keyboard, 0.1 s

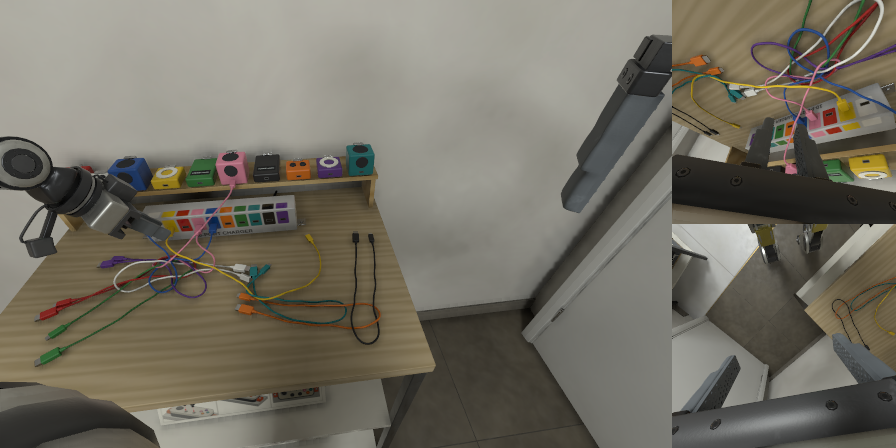R 213 112 132, 0 100 0, -91 0 42, 110. L -323 363 389, 33 86 38, -75 0 66, 25. Base. Head 25 42. Camera 504, 0 67 74, 100 0 0

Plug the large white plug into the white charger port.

L> d16 f1 s4 e8
